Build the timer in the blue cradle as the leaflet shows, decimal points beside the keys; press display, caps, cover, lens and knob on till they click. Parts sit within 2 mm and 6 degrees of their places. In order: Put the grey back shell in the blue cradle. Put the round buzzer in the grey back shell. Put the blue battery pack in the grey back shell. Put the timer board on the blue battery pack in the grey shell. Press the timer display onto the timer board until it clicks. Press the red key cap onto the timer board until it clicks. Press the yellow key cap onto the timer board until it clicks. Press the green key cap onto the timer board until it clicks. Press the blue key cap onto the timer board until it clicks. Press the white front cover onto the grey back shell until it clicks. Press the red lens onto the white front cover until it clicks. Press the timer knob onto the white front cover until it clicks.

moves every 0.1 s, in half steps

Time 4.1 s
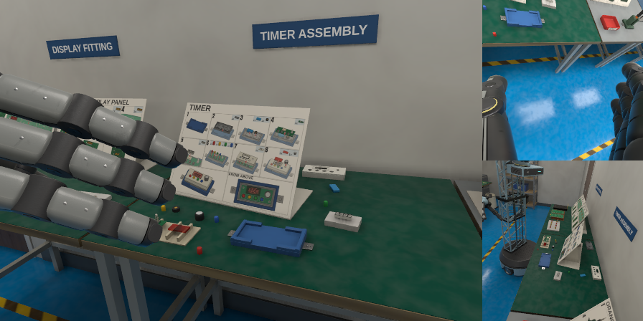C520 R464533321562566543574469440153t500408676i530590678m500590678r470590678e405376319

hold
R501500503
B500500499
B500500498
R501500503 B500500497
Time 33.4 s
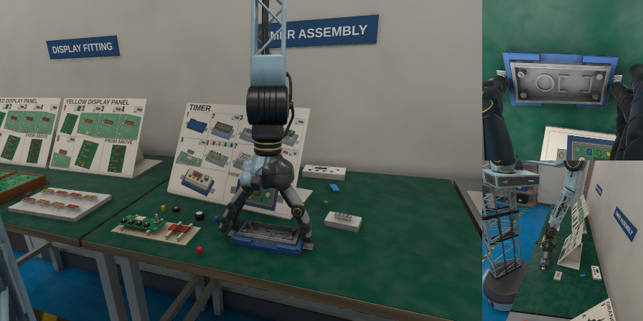C520 R509602417496600493407499537148t500410676i530599675m500581678r470599675e512421448

R500482500t500502501
R500462500
R498454499i500507496m500501500r500507496
R498460499t500501500i500514491m500503500r500514491
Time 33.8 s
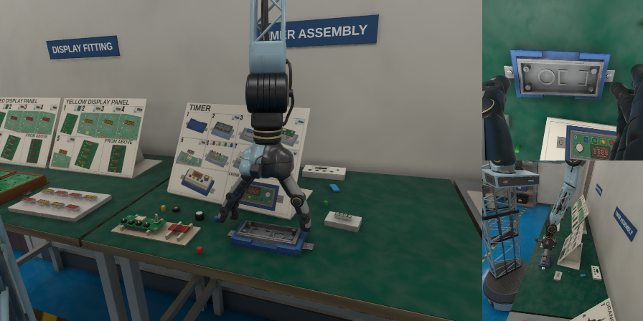C520 R508595417496600494407499537147t500412676i530603673m500581678r470603673e512414448

R500474500t500501499i500514491r500514491
Rt500502499i500514490m500502500r500514490
Ri500513490r500513490
Ri500510492r500510492
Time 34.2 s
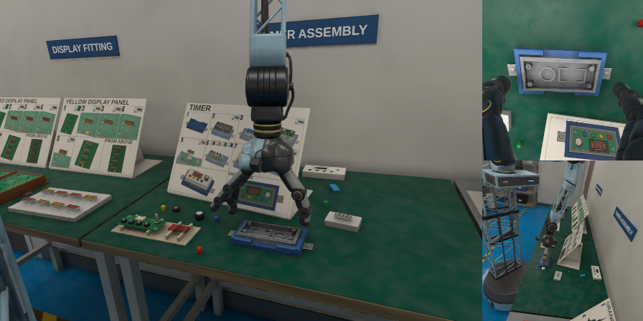C520 R508593417496600494407499537147t500414676i530621661m500584678r470621661e512411447

hold
Rt500499500m500501500
Rt500497501m500503501
Rt500495500m500505500
Rt500495500i500500499m500505500r500500499
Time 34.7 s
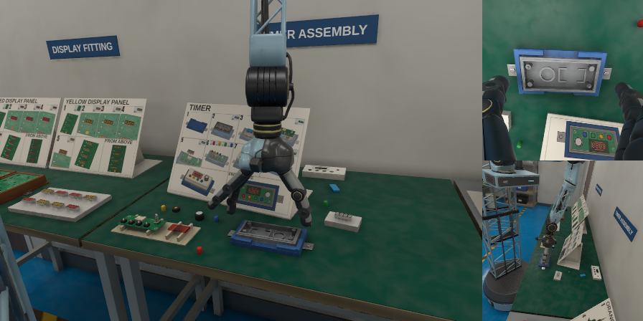C520 R508593417496600494407499537153t500410676i530624657m500589678r470624657e512411447

hold
Ri500502498r500502498
hold
hold
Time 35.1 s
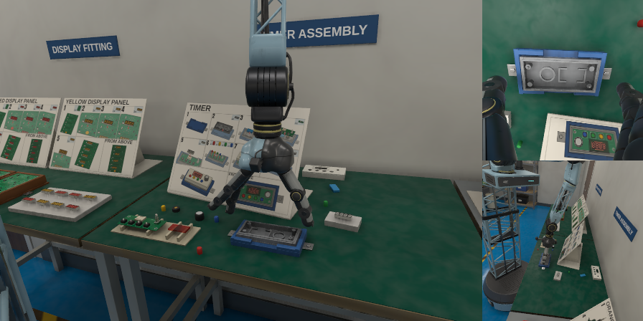C520 R508593417496600493407499537153t500407676i530623659m500591678r470622659e512411447

R479500515502506501500t500502500i500503497m500498500r500503497
R455502531503512502500t500506500i500502498m500494500r500502498
R435504544504516505500t500509500m500491500
R424504551506518506500t500510500m500490500
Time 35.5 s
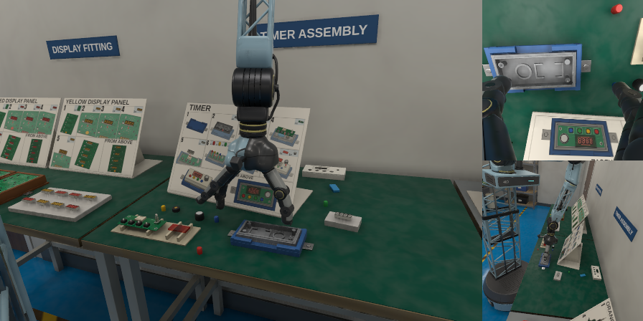C520 R498593425493600496411496546145t500415676i530622659m500583678r470622659e509411450

R419502556506520506500t500510500m500490500
R415502558506520506500t500509500m500490500
R415504558509520505500t500507500m500490500
R416504556509520505500t500506500m500490500
